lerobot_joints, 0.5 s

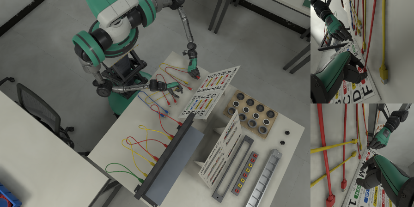R joints 25 11 -43 100 26 -42 -73, 520 95 47, 80 11 -59, -13 99 1, 16, tips 15 25 125, 15 68 125, 6 44 74, -10 40 66, -21 39 59. L joints 9 73 -31 107 116 -10 -123, 516 295 36, 81 10 -58, -12 99 0, 2, tips 16 -34 124, 16 -58 126, 7 -44 64, -9 -41 57, -21 -41 52. Torso joints 228. Base. Camera 796 -414 1310, -26 25 -93, 70 71 0
{"right_j1.pos": 24.6, "right_j2.pos": 10.8, "right_j3.pos": -43.4, "right_j4.pos": 99.7, "right_j5.pos": 26.2, "right_j6.pos": -41.8, "right_j7.pos": -73.3, "right_grip.pos": 16, "right_thumb_x.pos": 15.0, "right_thumb_y.pos": 25.3, "right_thumb_z.pos": 124.6, "right_index_x.pos": 15.4, "right_index_y.pos": 68.1, "right_index_z.pos": 125.3, "right_middle_x.pos": 6.2, "right_middle_y.pos": 43.6, "right_middle_z.pos": 74.3, "right_ring_x.pos": -9.6, "right_ring_y.pos": 40.2, "right_ring_z.pos": 66.1, "right_little_x.pos": -21.1, "right_little_y.pos": 39.1, "right_little_z.pos": 59.4, "left_j1.pos": 9.0, "left_j2.pos": 73.2, "left_j3.pos": -31.0, "left_j4.pos": 107.4, "left_j5.pos": 115.5, "left_j6.pos": -9.6, "left_j7.pos": -122.6, "left_grip.pos": 2, "left_thumb_x.pos": 15.9, "left_thumb_y.pos": -33.7, "left_thumb_z.pos": 124.4, "left_index_x.pos": 15.7, "left_index_y.pos": -57.9, "left_index_z.pos": 126.0, "left_middle_x.pos": 6.5, "left_middle_y.pos": -43.8, "left_middle_z.pos": 64.2, "left_ring_x.pos": -9.5, "left_ring_y.pos": -41.1, "left_ring_z.pos": 57.0, "left_little_x.pos": -21.4, "left_little_y.pos": -40.8, "left_little_z.pos": 51.6, "t1.pos": 227.8, "forward.pos": 0.0, "left.pos": 0.0, "turn_left.pos": 0.0}

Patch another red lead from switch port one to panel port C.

{"right_j1.pos": 31.7, "right_j2.pos": 0.1, "right_j3.pos": -51.5, "right_j4.pos": 86.6, "right_j5.pos": 19.4, "right_j6.pos": -38.9, "right_j7.pos": -67.3, "right_grip.pos": 16, "right_thumb_x.pos": 15.2, "right_thumb_y.pos": 25.7, "right_thumb_z.pos": 124.6, "right_index_x.pos": 15.3, "right_index_y.pos": 68.3, "right_index_z.pos": 125.3, "right_middle_x.pos": 5.8, "right_middle_y.pos": 43.7, "right_middle_z.pos": 73.6, "right_ring_x.pos": -9.7, "right_ring_y.pos": 40.8, "right_ring_z.pos": 65.7, "right_little_x.pos": -20.6, "right_little_y.pos": 38.8, "right_little_z.pos": 59.4, "left_j1.pos": -10.0, "left_j2.pos": 71.2, "left_j3.pos": -7.0, "left_j4.pos": 103.0, "left_j5.pos": 129.3, "left_j6.pos": -20.1, "left_j7.pos": -139.1, "left_grip.pos": 0, "left_thumb_x.pos": 16.9, "left_thumb_y.pos": -49.8, "left_thumb_z.pos": 119.3, "left_index_x.pos": 18.8, "left_index_y.pos": -40.7, "left_index_z.pos": 119.9, "left_middle_x.pos": 6.5, "left_middle_y.pos": -44.6, "left_middle_z.pos": 62.9, "left_ring_x.pos": -10.1, "left_ring_y.pos": -43.6, "left_ring_z.pos": 55.5, "left_little_x.pos": -21.3, "left_little_y.pos": -41.3, "left_little_z.pos": 51.4, "t1.pos": 228.5, "forward.pos": 0.0, "left.pos": 0.0, "turn_left.pos": 0.0}
